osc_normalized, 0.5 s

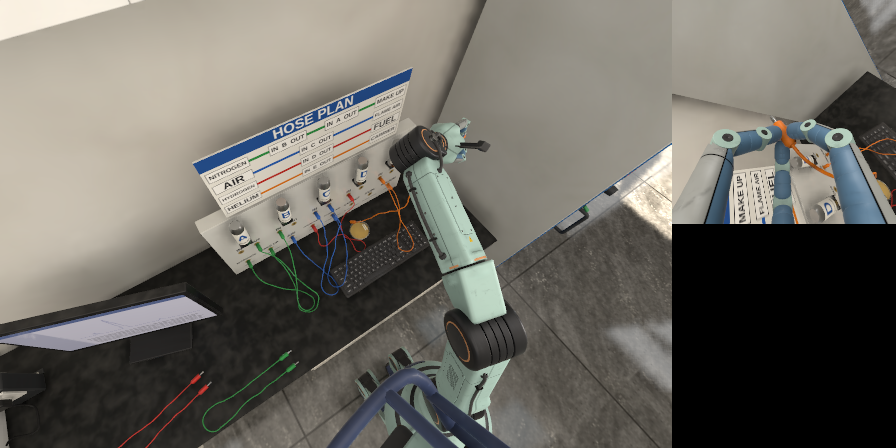R 463 -314 638, 17 -85 -50, -10 49 -87, 9, tips 0 -11 143, 13 5 143, -12 5 143. Base. Camera 168 242 1216, 39 -26 -89, -53 -85 1

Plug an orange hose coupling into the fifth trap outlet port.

[0.009, 0.020, 0.175, -0.041, -0.012, 0.060, 1.00, 0.000, 0.000, 0.000, 0.000, 0.000, 0.000, 0.000, 0.000, 0.000, 0.000, 0.000, 0.000]
